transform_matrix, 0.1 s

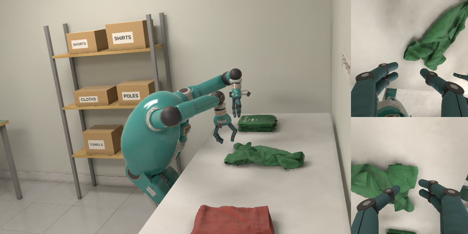R 448 -205 139, 9 14 -99, -99 -5 -10, 38, tips 0 -28 145, 12 27 146, -12 27 146. L 460 75 191, 6 -34 -94, 38 -86 33, 45, tips 0 31 145, 12 -31 146, -12 -31 146. Base. Camera 869 -2011 809, -34 90 -27, 94 33 -11
right matrix: 0.066 -0.993 0.094 0.448 -0.988 -0.052 0.144 -0.205 -0.138 -0.102 -0.985 0.139; gripper: 0.038; thumb: 0.000 -0.028 0.145; index: 0.012 0.027 0.146; middle: -0.012 0.027 0.146
left matrix: 0.923 0.379 0.060 0.460 0.376 -0.863 -0.338 0.075 -0.077 0.334 -0.939 0.191; gripper: 0.045; thumb: 0.000 0.031 0.145; index: 0.012 -0.031 0.146; middle: -0.012 -0.031 0.146
base: 0.000 0.000 0.000

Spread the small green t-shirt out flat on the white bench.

right matrix: 0.075 -0.992 0.105 0.446 -0.987 -0.059 0.152 -0.197 -0.145 -0.115 -0.983 0.132
left matrix: 0.858 0.508 0.073 0.459 0.503 -0.805 -0.315 0.064 -0.102 0.307 -0.946 0.179; gripper: 0.040; thumb: 0.000 0.029 0.145; index: 0.012 -0.029 0.146; middle: -0.012 -0.030 0.146
